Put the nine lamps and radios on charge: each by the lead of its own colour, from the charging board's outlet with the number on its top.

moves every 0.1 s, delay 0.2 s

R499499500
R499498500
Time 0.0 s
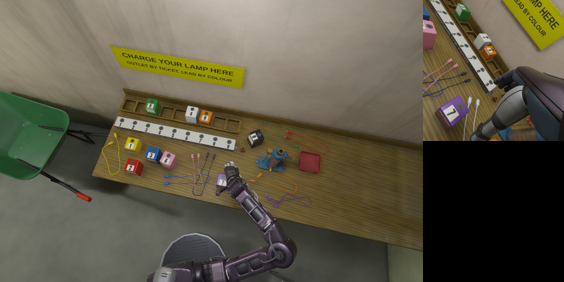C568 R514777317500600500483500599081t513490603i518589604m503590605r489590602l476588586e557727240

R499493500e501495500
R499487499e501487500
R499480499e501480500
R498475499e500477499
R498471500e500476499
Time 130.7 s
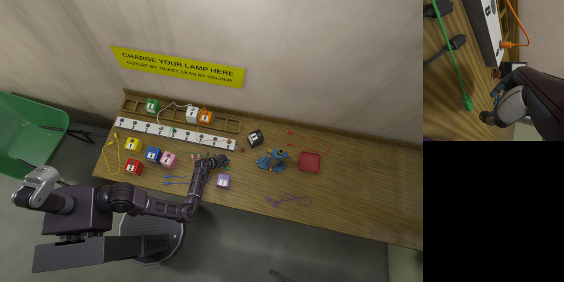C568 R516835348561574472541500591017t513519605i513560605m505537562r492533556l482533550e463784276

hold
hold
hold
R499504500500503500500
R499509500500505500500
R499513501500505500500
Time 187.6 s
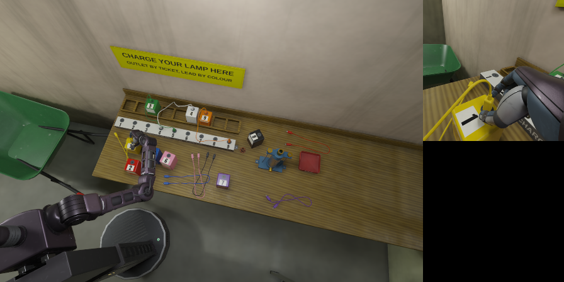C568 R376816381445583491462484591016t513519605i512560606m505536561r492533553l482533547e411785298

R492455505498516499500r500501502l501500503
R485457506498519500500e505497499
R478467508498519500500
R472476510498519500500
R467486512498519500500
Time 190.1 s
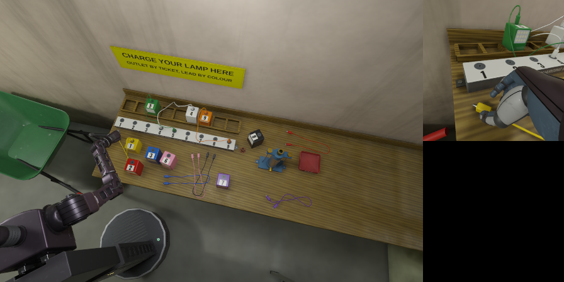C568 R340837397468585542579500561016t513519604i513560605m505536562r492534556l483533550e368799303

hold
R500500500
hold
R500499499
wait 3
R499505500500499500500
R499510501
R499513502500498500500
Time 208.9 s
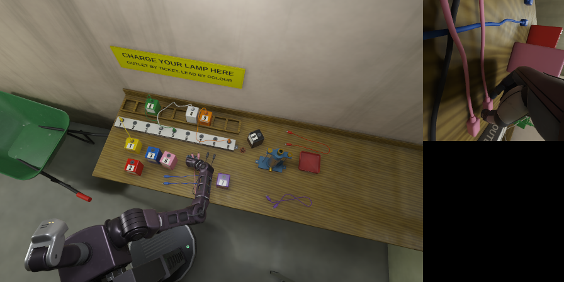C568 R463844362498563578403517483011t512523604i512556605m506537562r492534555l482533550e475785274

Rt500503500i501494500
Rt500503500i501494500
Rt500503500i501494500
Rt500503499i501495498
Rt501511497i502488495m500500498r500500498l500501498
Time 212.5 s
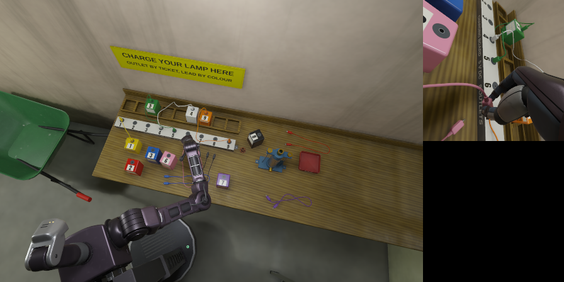C568 R461816372519598501446510584004t514527604i513549605m506538552r491535547l482535543e480775288

R498496511497518509500
R498498511498518509500
R498499512498518510500
R498499512498518510500t500508498r500501500
R498499512499518510500
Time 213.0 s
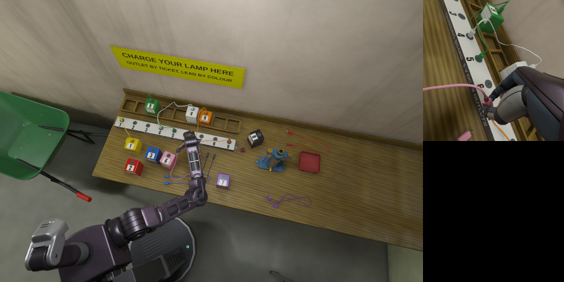C568 R460815377504600493470508595004t514527604i513549605m506538552r491535547l482535543e475776293

R498500512500518510500
R498499512501518510500
R498500511501518510500
R499499511502517510500
R498500511503518510500
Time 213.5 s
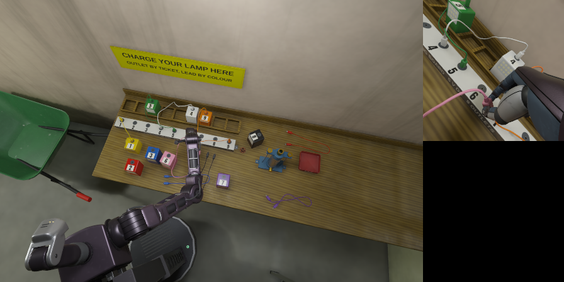C568 R459815383484599494499506600004t513527604i513549605m506538552r491536547l482535543e470779297

R498500511503518510500
R498501510503518509500
R498501510504518509500
R498503509505518509500
R498504509506518509500
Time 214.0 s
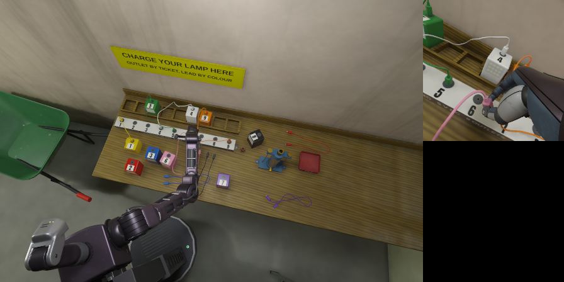C568 R458816389467594505528504596004t513527604i513549605m506538552r491536547l482535543e464783298

R498505508506518509500
R497507508506518508500
R497508507507518508500
R497509507507518508500
R497510506508518507500
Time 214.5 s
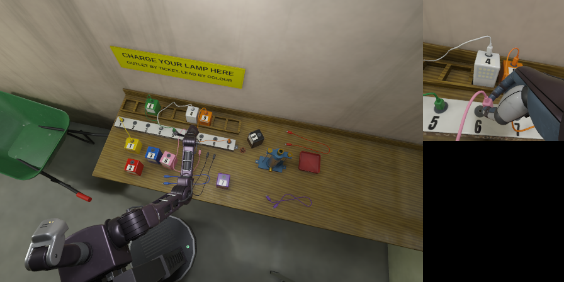C568 R456819395457586529558502581004t513527604i513549605m506538552r491536547l482535543e456789296

R497512506508517506500
R497513505507515505500t501509497i501491497
R498514504505511504500t501508497i501492497
R498516502504507502500
R499513501502504501500
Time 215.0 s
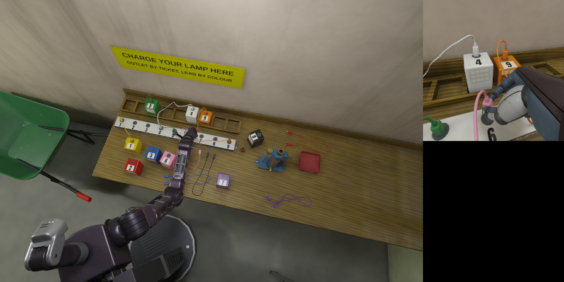C568 R456825398458577548576501565004t512527604i513549605m506538552r491536547l482535543e445795295

R499507500501502500500
hold
hold
hold
hold
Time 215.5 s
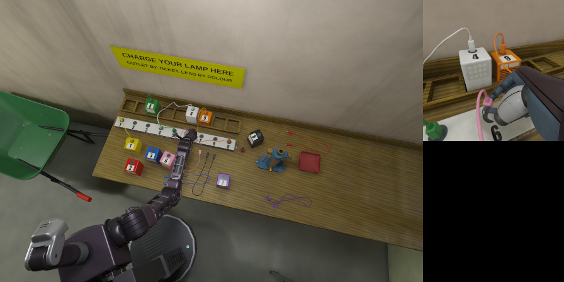C568 R456828399460577550578500563004t512527604i513549605m506538552r491536547l482535543e443795295

hold
R500498499
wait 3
R500502498503500501500
R500505497505500502500
R500507497505500502500
R500506498
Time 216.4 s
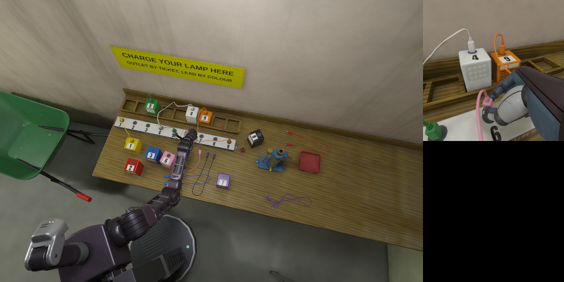C568 R456828399459575552578499563004t512527604i513549605m506538552r491536547l482535543e443796294

R499505499501500499500
R498505499501500498500
R497506499502500497500
R498507498503500497500t501510497i502489496
Rt500512497i502487495
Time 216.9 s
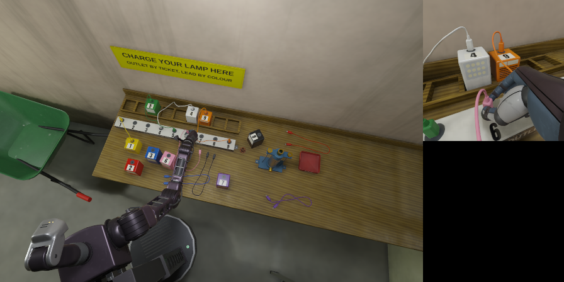C568 R456831398459573555578496563004t513527604i513549605m506538552r491536547l482535543e442796293

R499505499t501514496i503485494
R498504500t501516495i503484493
Rt501518493i503482492
Ri503481491
hold
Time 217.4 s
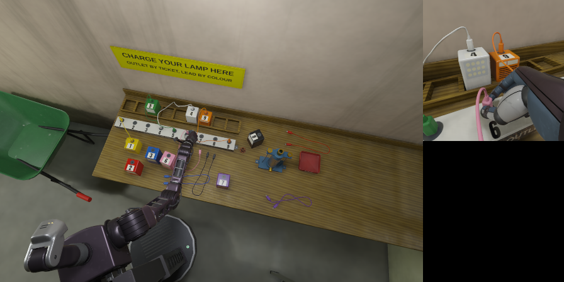C568 R456832398461572557577493563003t514527604i514548605m506538552r491536547l482535543e442797292

hold
hold
R499505500500500499500
R498507499500500498500t501522491i504477489
R498509499500500498500t502524490i505477488
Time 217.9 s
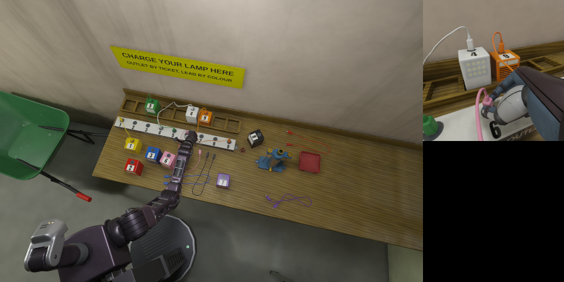C568 R456832398461572557577492563003t514528604i513548605m506538552r491536547l482535543e442797292

R498510499500500498500i505476488
R498510500500500498500
R498511499500499498500
R497510499
hold
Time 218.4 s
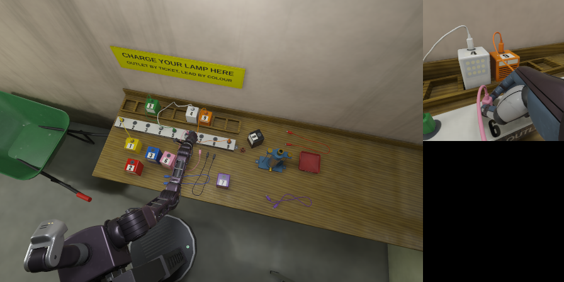C568 R456833398463572559577488563002t517529603i513549605m506538552r491536547l482535543e441797292

hold
R498504499499500500500t498520492i504478490m500499501l500500501
R498500499500500500500t497509497i502490496m500500502r500498502l501499503
R498499499t496495501i500505500m499499505r500499504l501498506
Rt496490501i499510500m499499506r500499505l500499504
Rt496489501i499511500r500499504
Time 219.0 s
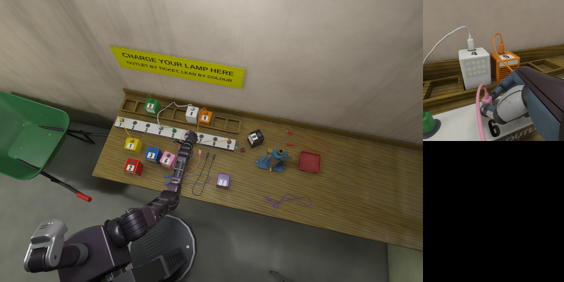C568 R456833398463571559577487563003t516529603i514550605m506538554r491535548l482534544e441798291

Rm500500502r500500502l500500501
Rt499497500i499503500m500500502r500500502l500500501
R501494497500499500500i500499500r500500502
R505485491499498499500t501501500m500500502l500500501
R509477487497494498500i500499500m500500502r500500502
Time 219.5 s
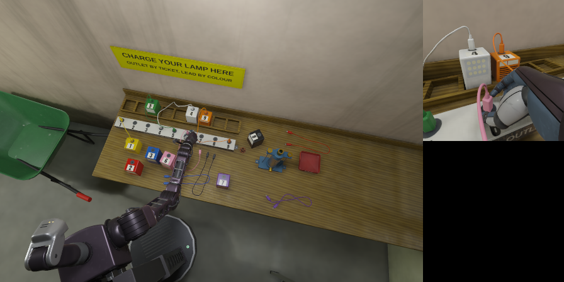C568 R456833398463572559577488563018t512518604i513561605m505537560r492534553l482533548e441798291

R509475486494489496500
R507478489492485494500m500500502r500500501l501500501
R505484491492483492500m500500501
R504488494492483492500
R503490494493483492500
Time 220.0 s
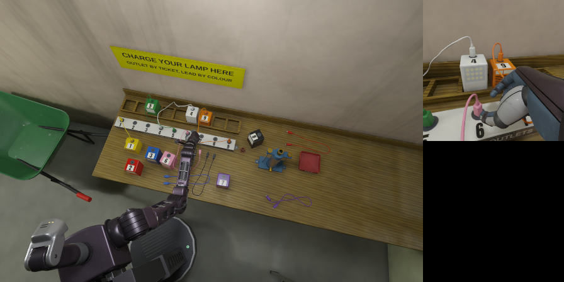C568 R460823392460579547565489575017t513519604i513560605m505536562r492534555l482533549e457794287

R503490494493483491500
R503492494494482491500
R503493494495483490500
R503494494495483490500
R503495493495483490500
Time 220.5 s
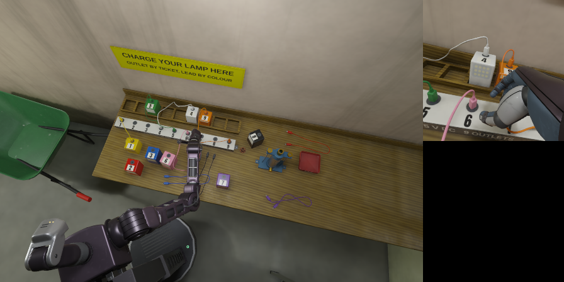C568 R462820389462589526538490592017t513519604i513560605m505536562r492534556l482533550e470784289

R504496492496483490500
R504498491497483490500
R504498491498483489500
R504499491498483489500
R503499491499483489500
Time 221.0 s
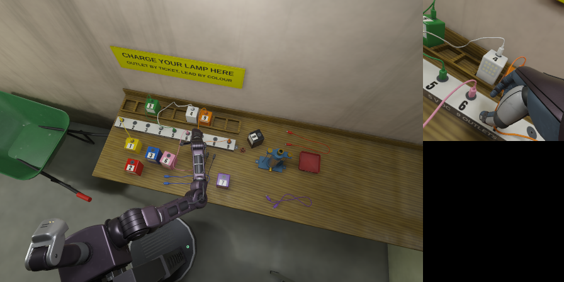C568 R465818384475596509506492599017t513519604i513560605m505536562r492534556l482533550e478776290

R503499490500483489500
R503499490501483489500
R504499490501483489500
R503499490501484489500
R503500490502484490500
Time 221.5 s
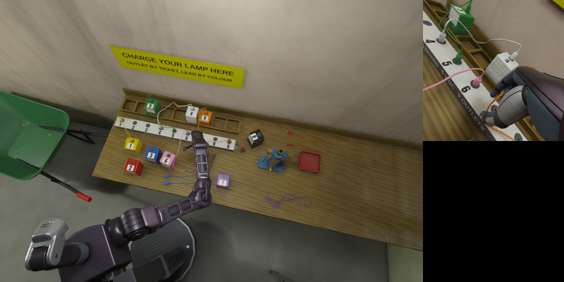C568 R467818380490599505478493597017t513519604i513560605m505536562r492534556l482533550e482770289

R503501491503483490500
R503502491504483490500
R502503492504483490500
R502504492505483490500
R502505493505483490500
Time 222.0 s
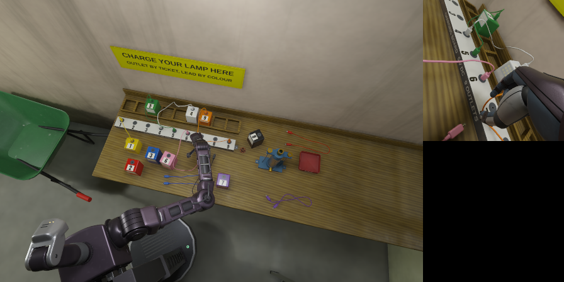C568 R470819376506599510451495587017t513519604i513560605m505536562r492534556l482533550e485768287

R502507493506484491500
R501508493506483491500
R501508493507483492500
R501508494507483492500
R501509494508483493500
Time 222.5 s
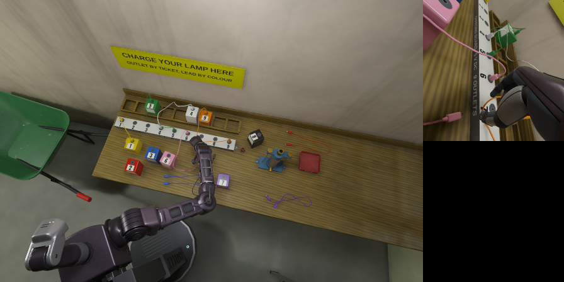C568 R472822373517595525425496566017t513519604i513560605m505536562r492534556l482533550e486768283

R501510495508483493500
R501510495509483494500
R501510495509483494500
R501511495510483494500
R501511495510483495500
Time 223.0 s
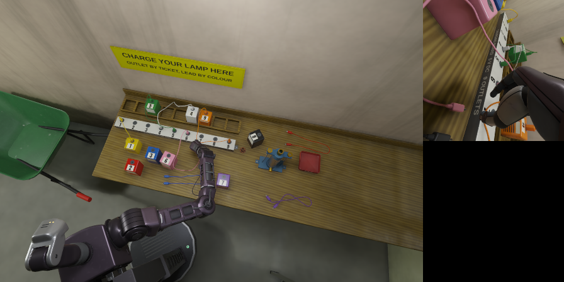C568 R473827371518589542410497544017t513519604i513560605m505536562r492534556l482533550e484773280

R502511495510483496500
R502512495510483496500
R502512495509484496500
R501512496509486497500
R501511497507489498500
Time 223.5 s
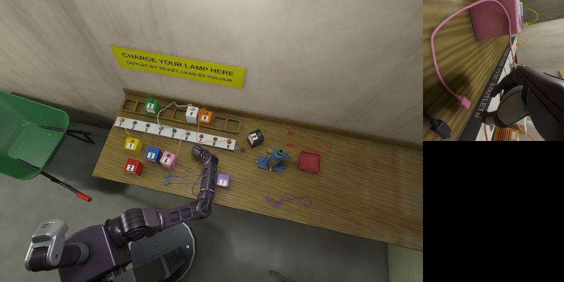C568 R474832369509579560401499516017t513519604i513560605m505536562r492534556l482533550e480779280

R500511498505492499500
R500508499503495499500
hold
hold
hold
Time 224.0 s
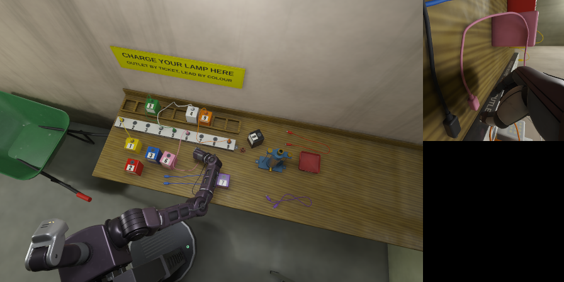C568 R474837369501573568400500501017t513519604i513560605m505536562r492534556l482533550e476781282

R499505500
R499510501
R498514501500501500500
R498514501
R498512500
